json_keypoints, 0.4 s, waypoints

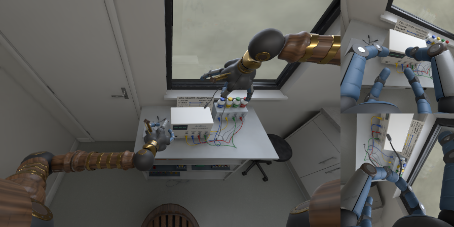R 620 -260 1513, 44 0 -90, 80 -46 39, 0, tips 0 -9 164, 116 0 177, 0 5 165, -116 0 177. L 552 39 1274, 85 -23 -48, 37 -40 84, 57, tips 0 38 178, 38 0 179, 0 -38 179, -38 0 179. Base. Head 0 50. Camera 112 0 1936, 64 0 -77, 0 -100 0
{"right": {"points": [567.3, -260.2, 1621.0, 612.0, -255.4, 1509.3, 628.0, -264.7, 1517.0], "thumb": [0.0, -8.8, 164.4], "index": [115.7, -0.2, 177.1], "middle": [-0.2, 5.3, 165.0], "ring": [-115.6, 0.0, 177.3]}, "left": {"points": [450.3, 66.2, 1331.5, 566.1, 23.6, 1306.0, 537.7, 54.1, 1241.6], "thumb": [0.0, 38.1, 178.4], "index": [38.2, -0.1, 178.6], "middle": [0.0, -38.2, 178.6], "ring": [-37.9, -0.5, 178.9]}, "base": [0.0, 0.0, 0.000], "head": [0.001, 0.874]}

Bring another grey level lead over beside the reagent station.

{"right": {"points": [569.6, -261.2, 1619.9, 614.0, -256.2, 1508.1, 630.4, -265.8, 1516.0], "thumb": [0.0, 0.1, 157.0], "index": [115.9, -0.2, 177.0], "middle": [-0.3, -9.1, 153.9], "ring": [-115.7, 0.0, 177.3]}, "left": {"points": [452.2, 65.2, 1330.8, 568.0, 22.8, 1305.1, 539.4, 53.1, 1240.7], "index": [38.0, 0.1, 178.5], "middle": [0.0, -38.2, 178.7], "ring": [-38.2, -0.4, 179.0]}, "base": [-0.5, -107.3, 0.001]}
